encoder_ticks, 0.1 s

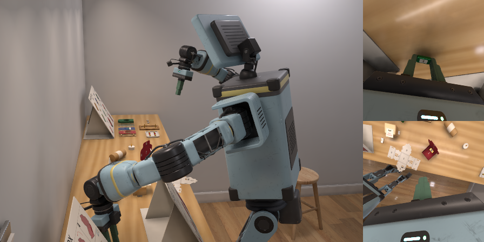R joints 104 54 -60 106 -80 105 -2, 447 -261 392, 14 21 -97, 84 -55 0, 0. L joints 81 75 -96 86 -91 76 12, 348 542 28, -24 0 -97, 3 -100 0, 34. Torso joints 496. Base. Camera -260 1497 789, 35 -90 -28, -93 -37 3
3226,2657,1370,3250,1139,3243,2029,0,2971,2907,952,3022,1016,2913,2183,34,496,0,0,2048

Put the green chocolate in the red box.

3226,2657,1370,3250,1139,3243,2028,0,3003,2934,977,3059,1018,2970,2185,30,496,0,0,2048
